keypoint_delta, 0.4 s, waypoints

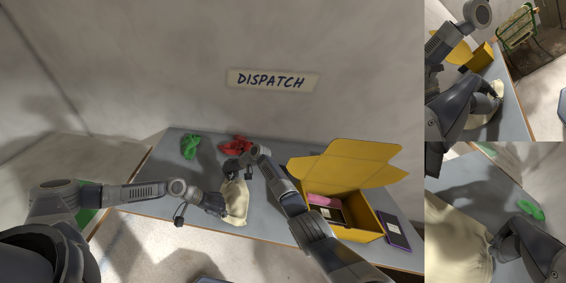R 88 667 454, 2 100 0, -95 2 32, 0, tips 14 32 124, 17 47 124, 7 44 66, -10 40 59, -21 40 53. L 29 643 258, 25 97 -2, -96 26 8, 0, tips 14 -47 123, 16 -62 125, 7 -45 63, -10 -43 56, -22 -42 51. Base. Head 10 42. Camera 683, 0 67 74, 100 0 0

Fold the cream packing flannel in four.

R498495500502500500502501500t501511497i502491496m500501497r500501499l500502498 L499495500496501500505499499t501494498i501507498m500500500r500500500l501501501 B500500500
